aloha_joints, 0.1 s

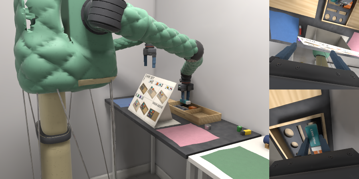R joints 74 -8 -105 49 85 -69 -31, 854 262 73, 0 1 -100, 100 1 0, 33. L joints 40 64 -41 126 75 -104 52, 603 362 336, 0 0 -100, 0 -100 0, 110. Torso joints 926. Base. Camera -241 -1148 537, 42 88 -21, 90 -43 -1
[0.702, 1.111, -0.712, 2.205, 1.303, -1.807, 0.902, 1.00, 1.285, -0.141, -1.839, 0.853, 1.492, -1.201, -0.534, 0.30, 0.926, 0.000, 0.000, 0.000]

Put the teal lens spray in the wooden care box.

[0.702, 1.111, -0.712, 2.205, 1.303, -1.807, 0.902, 1.00, 1.277, -0.144, -1.837, 0.842, 1.489, -1.195, -0.542, 0.00, 0.926, 0.000, 0.000, 0.000]
